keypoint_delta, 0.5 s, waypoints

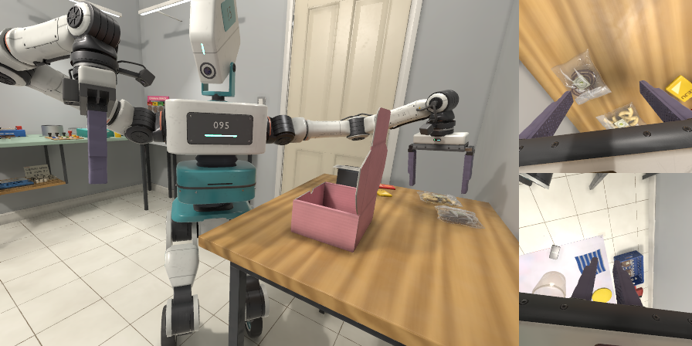R -273 119 405, 7 97 -25, 58 -24 -78, 29. L 577 193 745, 19 98 5, -64 9 77, 128. Base. Camera 1090, 1 24 97, 100 -5 0

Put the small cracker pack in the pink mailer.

R500500500500500500500500500 L556512439460484514517509561
